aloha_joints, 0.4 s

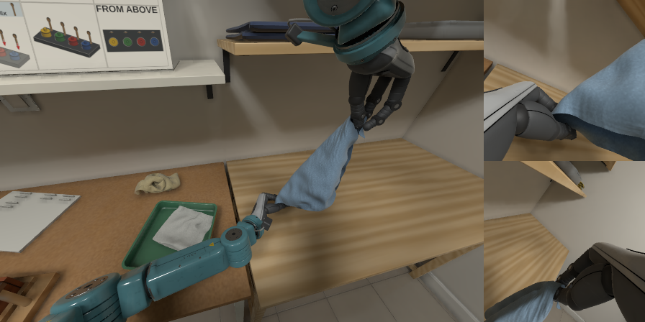R joints 169 30 -131 111 113 -115 136, 403 -293 428, 1 -17 -98, 5 -98 17, 0, tips 16 41 124, 22 51 126, 3 45 123. L joints 53 3 -82 89 -22 -35 149, 471 -229 118, 5 -97 -25, -100 -6 0, 0, tips 15 -43 125, 22 -50 126, 7 -48 125. Torso joints 245. Base. Head -12 38. Camera 178 -18 551, 77 -16 -62, -21 -98 0
[0.924, 0.059, -1.424, 1.556, -0.392, -0.611, 2.596, 0.00, 0.015, -0.043, 0.125, 0.022, -0.050, 0.126, 0.007, -0.048, 0.125, 2.952, 0.516, -2.285, 1.935, 1.972, -2.011, 2.381, 0.00, 0.016, 0.041, 0.124, 0.022, 0.051, 0.126, 0.003, 0.045, 0.123, 0.245, 0.000, 0.000, 0.000, -0.209, 0.664]

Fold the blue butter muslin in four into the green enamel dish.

[0.936, 0.095, -1.432, 1.601, -0.362, -0.632, 2.571, 0.00, 0.019, -0.078, 0.110, 0.018, -0.028, 0.115, 0.005, -0.039, 0.120, 2.952, 0.516, -2.285, 1.935, 1.973, -2.011, 2.382, 0.00, 0.019, 0.070, 0.110, 0.019, 0.029, 0.115, 0.005, 0.039, 0.120, 0.245, 0.000, 0.000, 0.000, -0.212, 0.664]
